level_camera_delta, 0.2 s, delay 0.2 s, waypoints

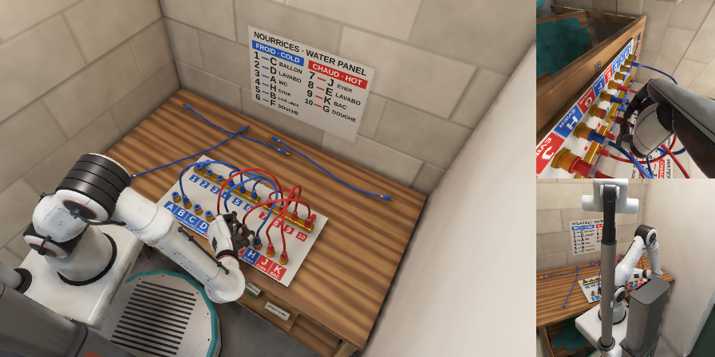R -82 1018 557, 55 47 69, -79 4 61, 1, tips 24 50 155, 26 81 158, 9 64 89, -14 61 79, -31 60 72. Base. Camera 1124, 0 80 59, 100 0 0

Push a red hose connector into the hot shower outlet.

R499519499501500499499t502525486i505477485m500500500r499500500l501499501 B500499500
